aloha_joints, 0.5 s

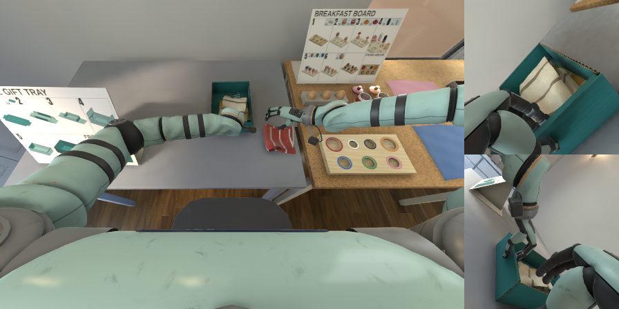R joints 81 71 -112 109 67 15 4, 459 -160 922, 20 36 -91, 46 79 41, 47, tips 13 9 105, 18 69 106, 3 69 106. L joints 60 22 -74 90 46 -97 118, 499 0 850, 9 1 -100, -99 -7 -9, 4, tips 14 -30 104, 22 -46 105, 4 -47 106. Torso joints 296. Base. Head 0 60. Camera 96 -2 1403, 43 0 -90, 0 -100 0
[1.042, 0.382, -1.288, 1.576, 0.797, -1.691, 2.058, 0.05, 0.014, -0.030, 0.104, 0.022, -0.046, 0.105, 0.004, -0.047, 0.106, 1.406, 1.237, -1.946, 1.907, 1.172, 0.270, 0.072, 0.59, 0.013, 0.009, 0.105, 0.018, 0.069, 0.106, 0.003, 0.069, 0.106, 0.296, 0.000, 0.000, 0.000, 0.000, 1.052]

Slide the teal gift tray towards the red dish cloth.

[0.992, 0.476, -1.320, 1.762, 0.773, -1.712, 2.077, 0.00, 0.016, -0.053, 0.094, 0.017, -0.031, 0.098, 0.004, -0.039, 0.101, 1.406, 1.237, -1.947, 1.906, 1.171, 0.271, 0.073, 0.59, 0.013, 0.009, 0.105, 0.018, 0.069, 0.106, 0.003, 0.069, 0.106, 0.296, 0.000, 0.000, 0.000, 0.000, 1.052]
